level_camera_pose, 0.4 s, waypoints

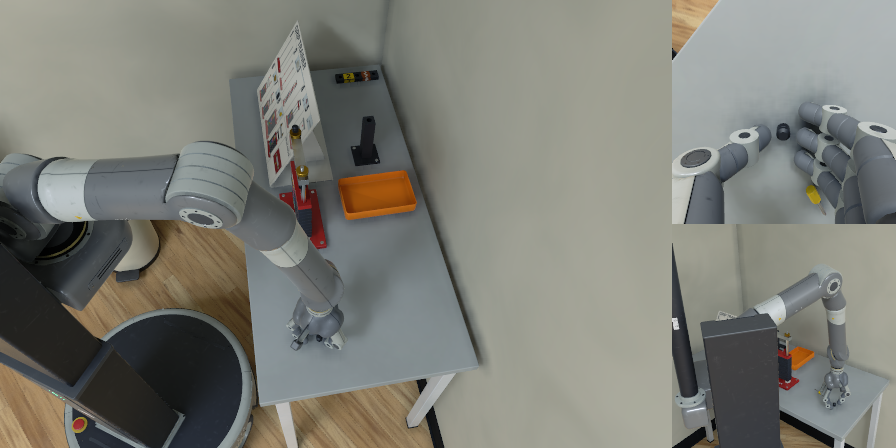R -9 1213 465, 0 100 0, -82 0 57, 26, tips 0 -26 176, 30 23 178, 0 24 178, -30 23 178. Base. Camera 1981, 2 84 55, 100 -3 0
R498803366500600500418500557026t500500500i500500500m500500500r500500500 B500500500

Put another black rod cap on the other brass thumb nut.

R498804366500600500418500558025t500503500i500497500m500498500r500498500
